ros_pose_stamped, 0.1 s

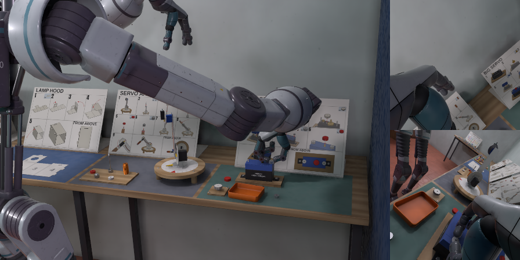R 693 -437 81, 0 1 -100, -32 95 1, 3, tips 26 41 133, 28 72 136, 8 56 80. L 637 -93 512, 0 0 -100, -100 0 0, 119, tips 21 14 152, 30 -130 154, 6 -130 154. Base. Camera -726 -1016 704, 80 51 -31, 52 -85 -5
right_pose: {position: {x: 0.6929, y: -0.4368, z: 0.0808}, orientation: {x: -0.161, y: 0.987, z: 0.007, w: 0.002}}
right_gripper: {position: 0.0030}
right_thumb: {thumb_x: 0.0257, thumb_y: 0.0406, thumb_z: 0.1325}
right_index: {index_x: 0.0278, index_y: 0.0722, index_z: 0.1357}
right_middle: {middle_x: 0.0084, middle_y: 0.0558, middle_z: 0.0799}
left_pose: {position: {x: 0.6368, y: -0.0929, z: 0.5124}, orientation: {x: 0.707, y: -0.707, z: -0.001, w: 0.000}}
left_gripper: {position: 0.1190}
left_thumb: {thumb_x: 0.0214, thumb_y: 0.0135, thumb_z: 0.1519}
left_index: {index_x: 0.0299, index_y: -0.1296, index_z: 0.1536}
left_middle: {middle_x: 0.0058, middle_y: -0.1302, middle_z: 0.1545}
base: {forward: 0.0000, left: 0.0000, turn_left: 0.000}

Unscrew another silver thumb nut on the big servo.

right_pose: {position: {x: 0.6939, y: -0.4378, z: 0.0796}, orientation: {x: -0.159, y: 0.987, z: 0.005, w: -0.002}}
right_gripper: {position: 0.0004}
right_thumb: {thumb_x: 0.0256, thumb_y: 0.0496, thumb_z: 0.1295}
right_index: {index_x: 0.0294, index_y: 0.0612, index_z: 0.1303}
right_middle: {middle_x: 0.0084, middle_y: 0.0558, middle_z: 0.0793}
left_pose: {position: {x: 0.6364, y: -0.0944, z: 0.5129}, orientation: {x: 0.707, y: -0.708, z: -0.001, w: 0.000}}
base: {forward: 0.0000, left: -0.0001, turn_left: 0.000}
